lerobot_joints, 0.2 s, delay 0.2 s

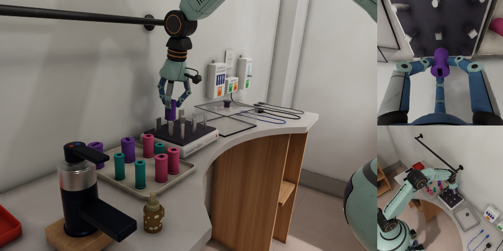R joints -8 39 83 -8 40 -51, 609 64 127, 19 -5 -98, 44 90 4, 33, tips 0 -23 146, 22 12 146, -22 12 146. Torso joints 284. Base. Camera -18 639 350, 65 -69 -33, -72 -70 4
{"j1.pos": -7.6, "j2.pos": 38.8, "j3.pos": 83.0, "j4.pos": -8.1, "j5.pos": 40.4, "j6.pos": -50.5, "grip.pos": 23, "thumb_x.pos": 0.0, "thumb_y.pos": -23.3, "thumb_z.pos": 146.2, "index_x.pos": 21.6, "index_y.pos": 12.2, "index_z.pos": 146.4, "middle_x.pos": -21.6, "middle_y.pos": 12.3, "middle_z.pos": 146.1, "t1.pos": 283.7, "forward.pos": 0.0, "left.pos": 0.0, "turn_left.pos": 0.0}

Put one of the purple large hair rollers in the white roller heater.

{"j1.pos": -7.5, "j2.pos": 41.0, "j3.pos": 83.8, "j4.pos": -8.5, "j5.pos": 37.5, "j6.pos": -50.0, "grip.pos": 12, "thumb_x.pos": 0.0, "thumb_y.pos": -11.0, "thumb_z.pos": 140.8, "index_x.pos": 4.2, "index_y.pos": 2.7, "index_z.pos": 137.8, "middle_x.pos": -5.7, "middle_y.pos": 3.2, "middle_z.pos": 139.1, "t1.pos": 283.7, "forward.pos": 0.0, "left.pos": 0.0, "turn_left.pos": 0.0}
